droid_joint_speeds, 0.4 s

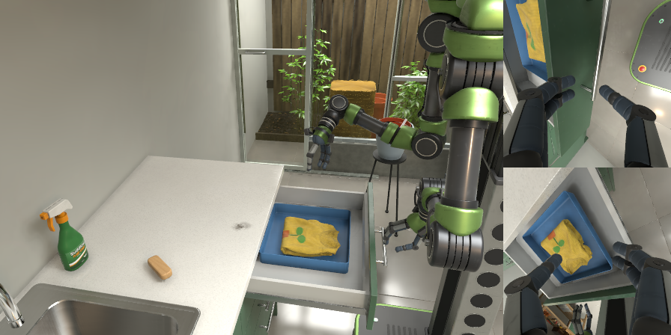R joints 17 -10 118 56 -91 111, 442 -194 215, 15 27 -95, -44 -84 -30, 75, tips 0 -46 145, 12 45 146, -12 45 147. L joints -92 -34 119 1 -85 92, 161 65 92, 63 0 -78, -78 0 -63, 35, tips 0 27 146, 12 -26 147, -12 -26 147. Torso joints 735. Base. Camera 331 1169 994, 22 -84 -50, -97 -23 -5

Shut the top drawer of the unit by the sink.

[0.00, 0.00, 0.00, 0.00, 0.00, 0.00, 0.41, 0.000, 0.000, 0.000, 0.000, 0.000, 0.000, 0.000, 0.000, 0.000, 0.10, 0.05, -0.27, -0.03, 0.22, -0.09, 0.74, 0.000, -0.005, 0.000, 0.000, 0.003, 0.000, 0.000, 0.000, 0.000, 0.000, 0.000, 0.000, 0.000]
